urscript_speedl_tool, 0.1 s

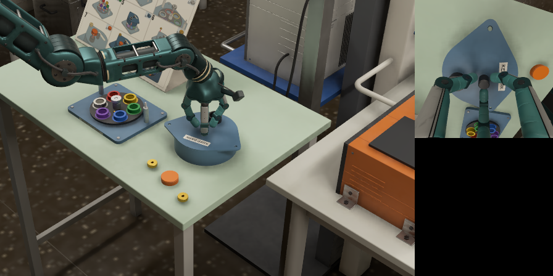R 6 1028 1381, 0 100 0, -87 0 -49, 29, tips 0 -23 152, 20 11 152, -20 12 152. Base. Camera 1979, 1 61 79, 100 -1 0

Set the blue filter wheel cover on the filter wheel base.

speedl(in_tool([0.000, 0.000, 0.000, 0.00, 0.00, 0.00]), a=5)
rq_move(212)
set_thumb([0.000, 0.000, 0.000])
set_index([0.000, 0.000, 0.000])
set_middle([0.000, 0.000, 0.000])
set_base([0.000, 0.000, 0.00])
